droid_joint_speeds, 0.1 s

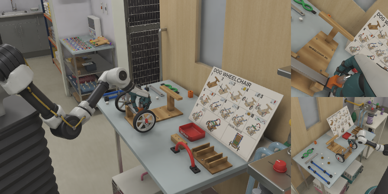R joints 20 11 97 -8 -84 30, 526 -348 116, 1 0 -100, 85 -53 0, 21, tips 15 27 124, 24 62 126, 6 63 125, -10 43 56, -22 42 51. Torso joints 436. Base. Camera -450 -1059 734, 75 52 -42, 55 -83 -5

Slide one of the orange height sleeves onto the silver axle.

[0.00, 0.00, 0.00, 0.00, 0.00, 0.00, 0.71, 0.000, -0.028, 0.001, -0.009, 0.026, 0.000, 0.000, 0.025, 0.000, 0.000, 0.000, 0.000, 0.000, 0.000, 0.000, 0.000, 0.000, 0.000, 0.00]
